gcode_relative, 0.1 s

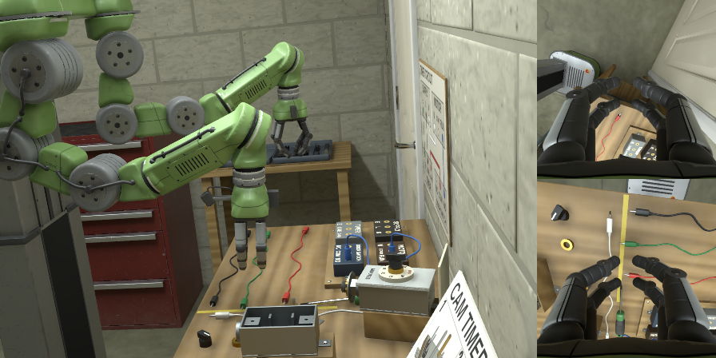R 435 -211 103, -7 2 -100, -12 99 2, 16, tips 18 -16 147, 18 16 147, -18 17 147, -18 -16 146. L 466 386 177, -3 8 -100, 94 34 0, 16, tips 18 16 147, 18 -16 147, -18 -16 147, -18 17 147. Base. Camera 649 -1298 544, -15 96 -25, 99 12 -10

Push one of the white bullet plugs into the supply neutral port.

T1 G91 G1 X-15.8 Y-8.6 Z-11.5 A-0.4 B1.7 C-1.4 S15.8
